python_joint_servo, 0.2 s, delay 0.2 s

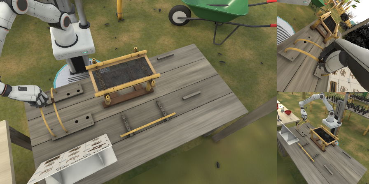R joints 37 34 89 -117 -95 58, 558 -221 193, 21 3 -98, -11 99 0, 12, tips 21 47 177, 34 81 178, 9 81 178, -14 57 94, -30 55 84. Torso joints 504. Base. Camera 1160 146 1189, -45 20 -87, 31 95 6
arm.servo_j([0.642, 0.600, 1.550, -2.040, -1.655, 1.009])
arm.gripper.move(0.012)
arm.move_thumb(0.021, 0.047, 0.177)
arm.move_index(0.034, 0.081, 0.178)
arm.move_middle(0.009, 0.081, 0.178)
arm.move_ring(-0.014, 0.057, 0.094)
arm.move_little(-0.030, 0.055, 0.084)
torso.move(0.504)
base.move(0.000, 0.000, 0.000)

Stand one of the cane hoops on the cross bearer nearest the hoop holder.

arm.servo_j([0.643, 0.583, 1.543, -2.031, -1.681, 1.033])
arm.gripper.move(0.000)
arm.move_thumb(0.024, 0.075, 0.167)
arm.move_index(0.031, 0.069, 0.173)
arm.move_middle(0.008, 0.068, 0.172)
arm.move_ring(-0.014, 0.057, 0.086)
arm.move_little(-0.029, 0.057, 0.078)
